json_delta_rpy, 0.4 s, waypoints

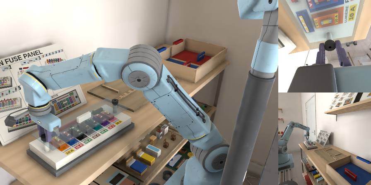R 518 328 109, 0 0 -100, -100 4 0, 26. Base. Camera -158 765 677, 50 -73 -47, -81 -59 5

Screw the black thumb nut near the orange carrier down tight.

{"arm": {"position": {"x": -4.3, "y": -8.7, "z": -1.0}, "rotation": {"roll": 0.1, "pitch": 0.3, "yaw": -45.1}, "grip": 0.00}, "base": {"forward": 0.0, "left": 0.1, "turn_left": 0.0}}
